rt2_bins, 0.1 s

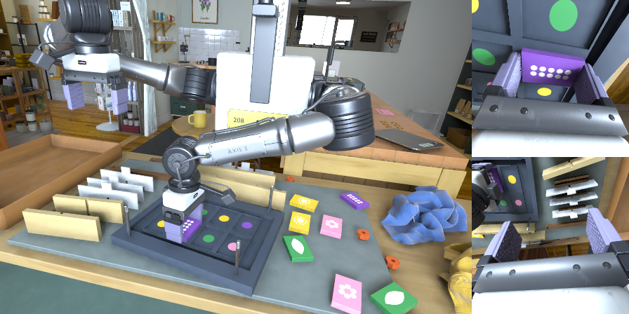R 460 -299 311, 0 0 -100, 0 -100 0, 94. L 468 -105 51, 0 0 -100, 99 -17 0, 76. Base. Camera 967 102 454, -90 -17 -39, -21 98 6

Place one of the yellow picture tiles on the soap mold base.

0 128 128 128 128 128 128 0 128 129 136 128 128 128 19 128 128 128
